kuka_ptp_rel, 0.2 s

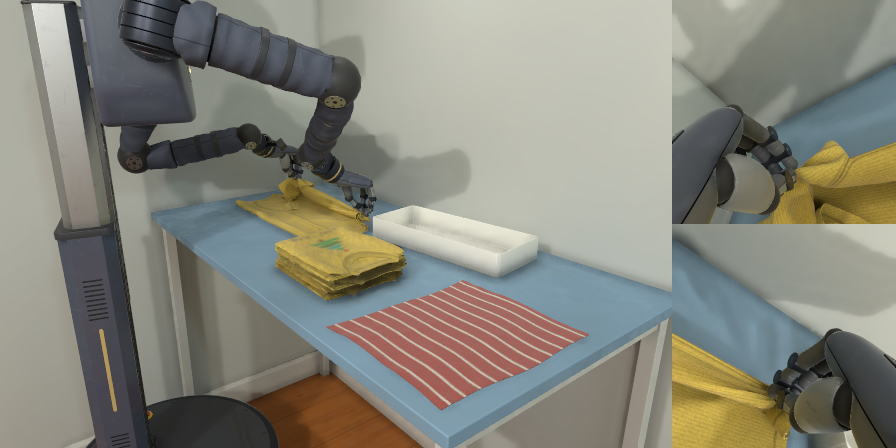R joints 73 4 -123 83 -163 63 -66, 544 55 48, 21 3 -98, 97 12 21, 0, tips 15 52 120, 23 54 125, 3 54 125, -12 49 122, -27 51 109. L joints -18 17 -1 120 -26 -58 50, 445 350 92, 30 19 -93, -79 -49 -36, 0, tips 15 -47 121, 21 -58 125, 4 -55 125, -12 -51 122, -28 -53 109. Torso joints 804. Base. Camera 41 -1197 442, 31 90 -30, 94 -33 -2

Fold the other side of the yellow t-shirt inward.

R: PTP_REL {A1 -0.23, A2 -0.25, A3 -0.78, A4 1.27, A5 -1.07, A6 2.36, A7 2.14}
L: PTP_REL {A1 -2.94, A2 -1.51, A3 0.03, A4 0.79, A5 -3.43, A6 2.30, A7 1.98}
